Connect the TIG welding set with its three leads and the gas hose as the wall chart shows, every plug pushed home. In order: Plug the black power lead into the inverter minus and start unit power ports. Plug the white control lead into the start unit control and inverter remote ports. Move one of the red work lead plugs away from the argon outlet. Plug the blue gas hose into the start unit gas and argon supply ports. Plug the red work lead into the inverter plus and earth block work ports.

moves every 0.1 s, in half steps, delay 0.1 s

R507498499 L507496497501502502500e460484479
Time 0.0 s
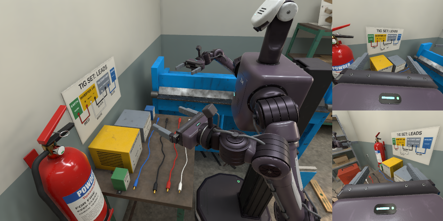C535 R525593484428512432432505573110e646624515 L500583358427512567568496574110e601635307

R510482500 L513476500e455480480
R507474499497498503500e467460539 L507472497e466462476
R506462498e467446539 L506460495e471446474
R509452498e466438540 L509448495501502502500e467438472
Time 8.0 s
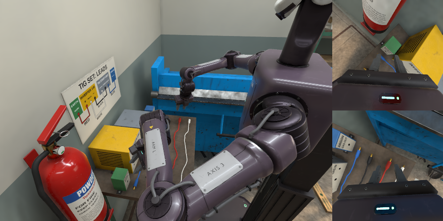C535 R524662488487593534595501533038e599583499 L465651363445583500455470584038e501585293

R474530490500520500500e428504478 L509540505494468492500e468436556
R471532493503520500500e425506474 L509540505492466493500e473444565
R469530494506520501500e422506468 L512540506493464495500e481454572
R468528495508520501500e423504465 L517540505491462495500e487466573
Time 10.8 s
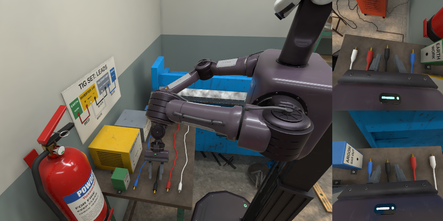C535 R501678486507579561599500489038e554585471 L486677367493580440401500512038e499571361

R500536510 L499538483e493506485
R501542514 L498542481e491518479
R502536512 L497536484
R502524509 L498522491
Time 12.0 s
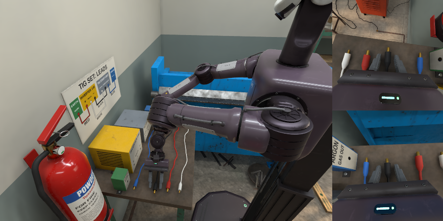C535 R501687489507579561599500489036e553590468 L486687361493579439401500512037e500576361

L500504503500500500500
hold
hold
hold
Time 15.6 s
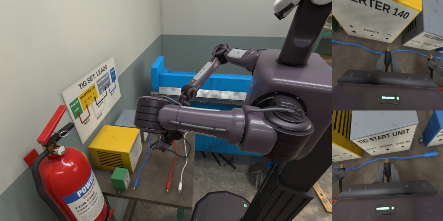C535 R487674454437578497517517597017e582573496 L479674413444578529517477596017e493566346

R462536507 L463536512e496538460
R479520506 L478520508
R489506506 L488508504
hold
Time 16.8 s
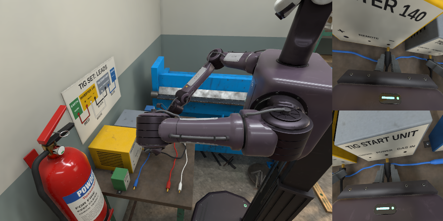C535 R480680455437577498517517597017e574578491 L472680414444577529517476596017e493576342

R494504502499500498500 L497500503
R488502504 L494500505
R485502504 L489500506
R487502506 L487502506e494500474
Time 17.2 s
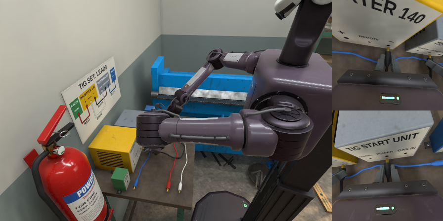C535 R478680455437578497517517597017e573578491 L472680415444577529517476596017e493575342

R487504506 L487502506e494506467
R484504505 L485504504e493502469
R484504505 L484502505502500499500e494496474
R481502508500500500500 L478502508
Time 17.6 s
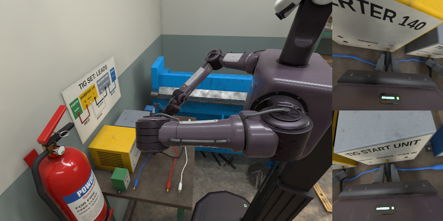C535 R476680455438578497517517597017e571578490 L469680415444578529517476596017e493577340

R473502509 L472502510
R470500511 L471500508500500503500
R469500510 L469500510
R468500511501502504500 L466500512501498504500
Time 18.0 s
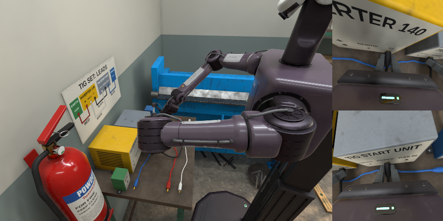C535 R474680456439579497517517597017e569579487 L467680415446579529518476596017e493577339

hold
hold
R483502508 L481502508
R488502507 L485502507
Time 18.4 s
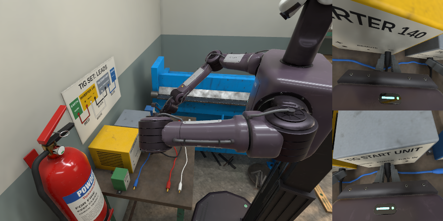C535 R473680456438579497517517597017e569579487 L467680415445578529517477596017e493577339

R492502506500502503500 L489502506
R495502504 L494502505
R498504504 L497502505
R498504504 L497504505500500500500
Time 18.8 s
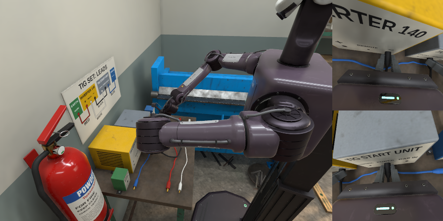C535 R473680456438578497517517597017e569579488 L467680415445578529517476596017e493577339

hold
hold
hold
R495504504500500500517 L497504505500498500517
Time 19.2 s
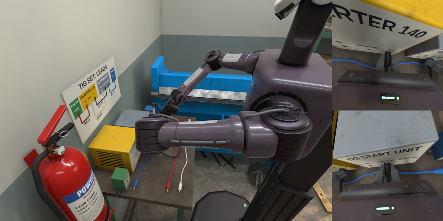C535 R473680456438578497517517597017e570579489 L467680415445578529517476596017e493577339

hold
L497504505500500500500
hold
hold
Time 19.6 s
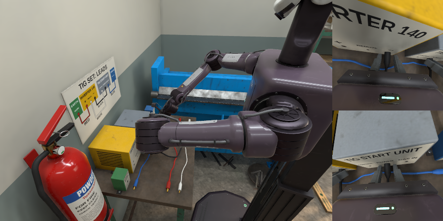C535 R473680456438578497517517597034e570579489 L466680416444578529517476596034e493578340

hold
R507496502 L504496499
R513486503 L510486497
R521474506 L518472491500498500500
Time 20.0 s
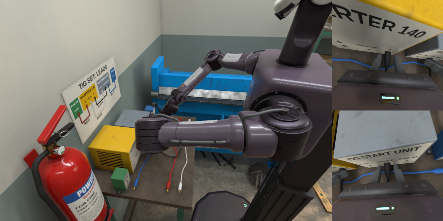C535 R474679456438578497517517597034e570579489 L467679415444578529517476596034e493577339

R532462510500504500500 L526460481500496500500
R536462519500512500500 L523462471497488500500
R531476532502522499500 L514476463494478499500e494492474
R524492542502530496500 L506490459494472499500
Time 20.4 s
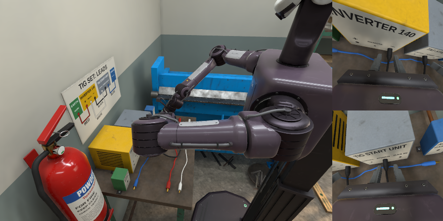C535 R481671459437578502524517596034e577574494 L472671410443578525511477597034e491574334

R519500546502534496500 L502498458494466499500
R522504546503536497500 L501504453494464499500
R529504546503538497500e487498493 L505504452493464501500
R534504545503538497500e487502493 L513506453492464499500e504516505
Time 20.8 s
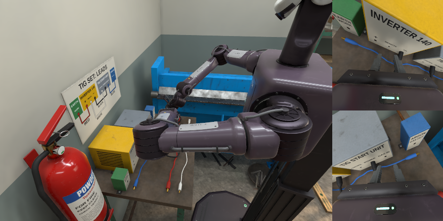C535 R486670468442579519548514587034e580574495 L473670399439579508486480597034e492578335

R537506542502538496500 L518506455493464498500e503504510
R543508540502536496500 L524506457495464497500e501472527
R543508537502536496500 L526506456493462498500e500442544
R546510535502538496500 L528506455492462496500e502436544
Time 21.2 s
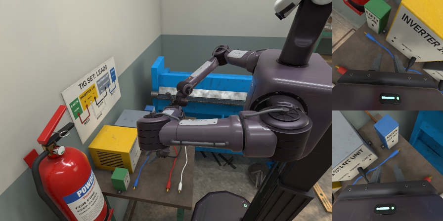C535 R495670477452580536571511570034e581574496 L477670389441580488461484591034e493578342

R549510532503538495500 L532508456493462495500e506448536
R551510528503536495500 L537508457493462495500e506462526
R554512523501536494500 L541510459493464495500e505472519
R558512520501538494500 L545510464495464497500e504484512
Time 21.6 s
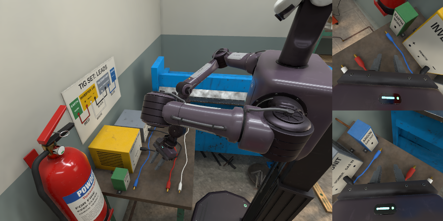C535 R506671483466580549588508547034e582579495 L485671378449581470437489577034e496568355

R558514517501538494500 L549510468496464495500e503492507
R560516513501538494500e465516479 L550512470495464494500e502490509
R562518509499538496500e458506477 L553514473495464494500e505486509
R561516505499538496500e444480476 L555514479498464494500e503484510
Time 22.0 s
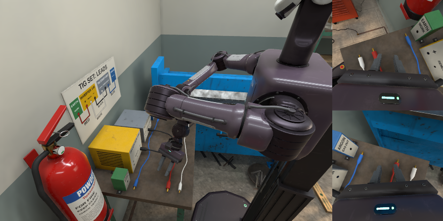C535 R519673485484581556598505521034e580582494 L496673371462581455418494557034e499566360

R562518501498538494500e435466470 L559514483498464494500e502484509
R562516497498538494500e431458466 L560512485498464494500e502490506
R562516494499536493500e440468467 L558514489498466494500e499494498
R549512494499530496500e455480472 L549512494498472494500e496494498
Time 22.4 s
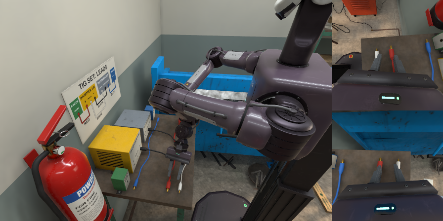C535 R535676484505582557599502489034e569574489 L511676366481582445405498530034e503564367

R535510495499522498500e466488476 L534508498499480496500e492496491
R520508499499512498500 L518506501500488497500e490492485
R508506501 L507504502
R501504502499502498500
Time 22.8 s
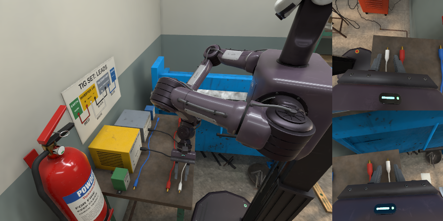C535 R540677483511582556598501479034e567572488 L516677365488582443402500520034e503564368

hold
hold
hold
hold
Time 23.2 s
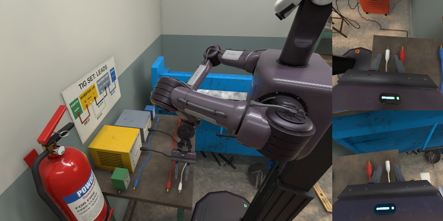C535 R540677483512582556598500478034e567572488 L516676365489582444402500520034e503563368

R498506504
hold
hold
hold
